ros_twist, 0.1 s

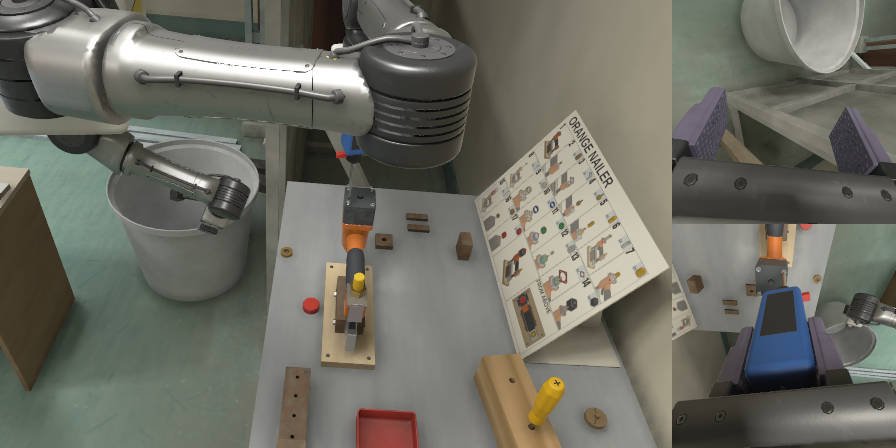R 420 -46 429, 0 0 -100, -100 -9 0, 42. L 161 236 -11, -25 65 -72, 38 75 54, 94. Base. Camera 236 -800 891, 16 72 -67, 99 -14 8

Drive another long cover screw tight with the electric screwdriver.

right_twist: {linear: {x: 0.000, y: 0.000, z: 0.000}, angular: {x: 0.00, y: 0.00, z: 0.00}}
right_gripper: {position: 0.032}
left_twist: {linear: {x: 0.000, y: 0.000, z: 0.000}, angular: {x: 0.00, y: 0.00, z: 0.00}}
left_gripper: {position: 0.094}
cmd_vel: {linear: {x: 0.000, y: 0.000}, angular: {z: 0.00}}
